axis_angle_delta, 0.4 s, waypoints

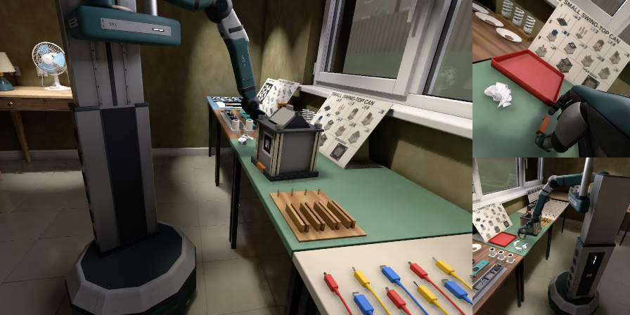R 258 566 731, -12 7 -99, 53 85 0, 27, tips 15 18 124, 15 76 126, 6 43 74. Base. Camera 982 -260 1095, -70 61 -36, 64 77 5

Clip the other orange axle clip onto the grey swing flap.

position: 0.0 -0.1 -1.1; rotation: 0.50 -0.69 -0.53 0.3; gripper: 2.6; thumb: 0.1 0.3 0.1; index: 0.0 -0.3 0.0; middle: 0.0 0.0 -0.1
base: 0.0 0.0 0.0
